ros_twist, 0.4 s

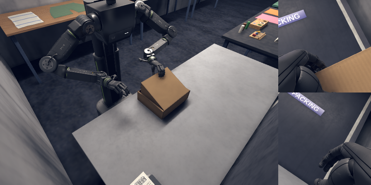R 470 -238 163, 82 16 -55, 56 0 83, 21, tips 12 23 104, 20 56 105, 5 57 105, -9 34 55, -18 33 50. L 462 30 140, 61 -41 -68, -74 1 -67, 46, tips 14 -11 105, 18 -69 105, 3 -71 105, -10 -72 102, -22 -70 92. Base. Camera 963 -601 796, -51 48 -71, 67 74 1

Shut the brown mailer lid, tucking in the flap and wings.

right_twist: {linear: {x: 0.000, y: 0.000, z: 0.000}, angular: {x: 0.00, y: 0.00, z: 0.00}}
right_gripper: {position: 0.021}
right_thumb: {thumb_x: 0.000, thumb_y: 0.000, thumb_z: 0.000}
right_index: {index_x: 0.000, index_y: 0.000, index_z: 0.000}
right_middle: {middle_x: 0.000, middle_y: 0.000, middle_z: 0.000}
right_ring: {ring_x: 0.000, ring_y: 0.000, ring_z: 0.000}
right_little: {little_x: 0.000, little_y: 0.000, little_z: 0.000}
left_twist: {linear: {x: -0.014, y: -0.002, z: -0.041}, angular: {x: 0.00, y: 0.03, z: 0.00}}
left_gripper: {position: 0.039}
left_thumb: {thumb_x: -0.001, thumb_y: -0.006, thumb_z: 0.000}
left_index: {index_x: 0.000, index_y: 0.005, index_z: 0.000}
left_middle: {middle_x: 0.000, middle_y: 0.000, middle_z: 0.000}
left_ring: {ring_x: -0.001, ring_y: -0.003, ring_z: 0.000}
left_little: {little_x: 0.000, little_y: 0.006, little_z: 0.000}
cmd_vel: {linear: {x: 0.000, y: 0.000}, angular: {z: 0.000}}
